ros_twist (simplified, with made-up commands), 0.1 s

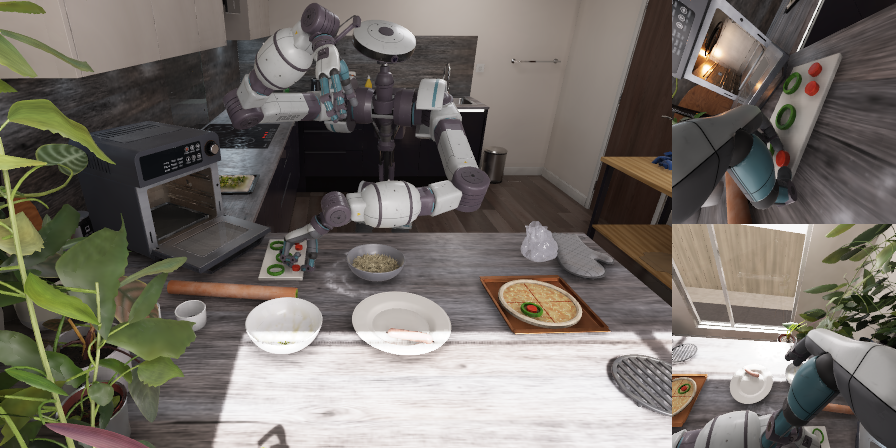R 696 18 532, -6 39 -92, 100 1 -6, 119, tips 21 -14 152, 30 130 154, 6 130 155. L 738 -134 15, 35 -6 -94, 20 98 1, 16, tips 24 -33 134, 26 -84 135, 9 -54 93. Base. Camera 1805 331 737, -86 -27 -43, -30 96 0

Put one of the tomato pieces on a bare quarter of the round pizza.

right_twist: {linear: {x: 0.000, y: 0.000, z: 0.000}, angular: {x: 0.00, y: 0.00, z: 0.00}}
right_gripper: {position: 0.119}
right_thumb: {thumb_x: 0.000, thumb_y: 0.000, thumb_z: 0.000}
right_index: {index_x: 0.000, index_y: 0.000, index_z: 0.000}
right_middle: {middle_x: 0.000, middle_y: 0.000, middle_z: 0.000}
left_twist: {linear: {x: 0.000, y: 0.000, z: 0.000}, angular: {x: 0.00, y: 0.00, z: 0.00}}
left_gripper: {position: 0.011}
left_thumb: {thumb_x: 0.000, thumb_y: 0.000, thumb_z: 0.000}
left_index: {index_x: -0.001, index_y: 0.022, index_z: 0.000}
left_middle: {middle_x: 0.000, middle_y: 0.000, middle_z: 0.000}
cmd_vel: {linear: {x: 0.000, y: 0.000}, angular: {z: 0.00}}
